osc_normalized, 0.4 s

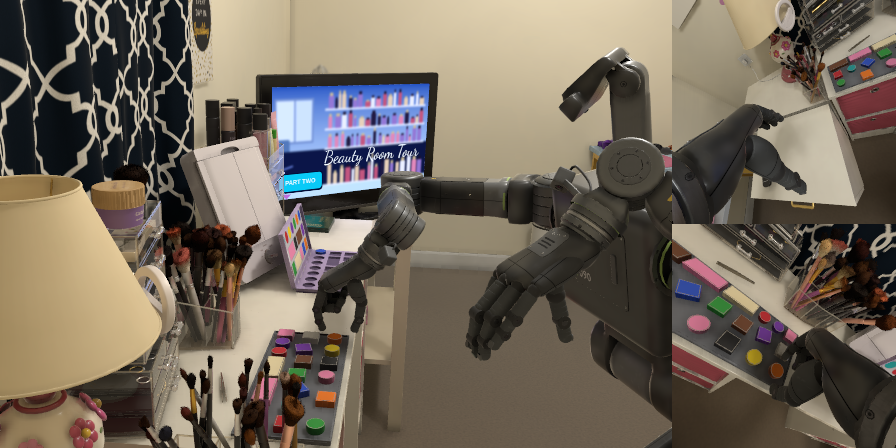R 543 -159 43, 0 0 -100, 94 -33 0, 28, tips 15 17 124, 15 77 126, 6 44 74, -10 40 66, -22 39 60. L 443 307 228, 0 0 -100, -100 0 0, 96, tips 15 12 123, 21 -106 124, 4 -106 125, -13 -107 122, -28 -104 102. Camera 837 956 568, -24 -93 -28, -97 24 3

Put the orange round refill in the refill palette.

[0.004, -0.013, -0.006, 0.000, 0.000, 0.000, 0.40, 0.000, 0.000, 0.000, 0.000, 0.000, 0.000, 0.000, 0.000, 0.000, 0.000, 0.000, 0.000, 0.000, 0.000, 0.000, 0.000, 0.000, 0.000, 0.000, 0.000, 0.000, -1.00, 0.000, 0.000, 0.000, 0.000, 0.000, 0.000, 0.000, 0.000, 0.000, 0.000, 0.000, 0.000, 0.000, 0.000, 0.000]
